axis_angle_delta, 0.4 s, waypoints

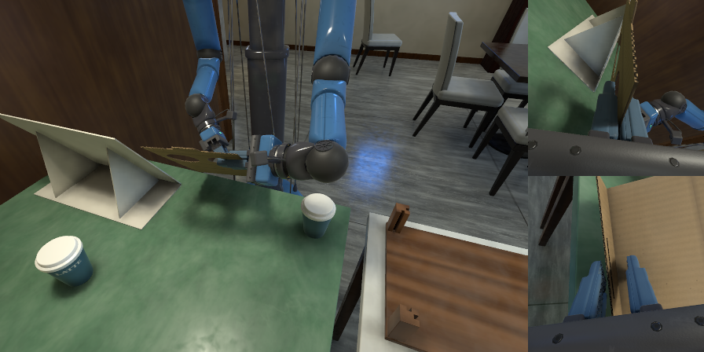R 383 -96 69, 63 50 -59, 73 -11 68, 26. L 550 -61 219, -33 -91 -25, -75 9 65, 6. Base. Camera 997 55 557, -76 -5 -65, -6 100 -2

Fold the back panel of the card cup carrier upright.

right position: -1.4 0.4 6.5; rotation: 0.45 0.87 0.20 3.5
left position: 0.0 0.0 0.0; gripper: 0.0
